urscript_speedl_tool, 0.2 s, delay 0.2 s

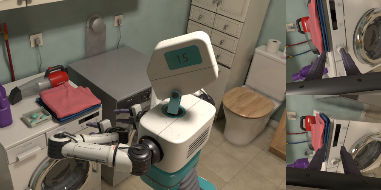R -55 1025 1310, -75 42 51, 30 91 -30, 43. L -183 1026 1185, -64 42 64, 30 91 -30, 45. Base. Camera 1937, 5 56 83, 100 -8 0

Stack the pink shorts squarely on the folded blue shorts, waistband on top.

speedl(in_tool([0.000, -0.036, -0.005, 0.00, 0.00, 0.00]), a=5) # right
rq_move(89) # right
speedl(in_tool([0.000, -0.031, -0.014, 0.00, 0.00, 0.00]), a=5) # left
rq_move(87) # left
set_base([-0.002, 0.000, 0.00])
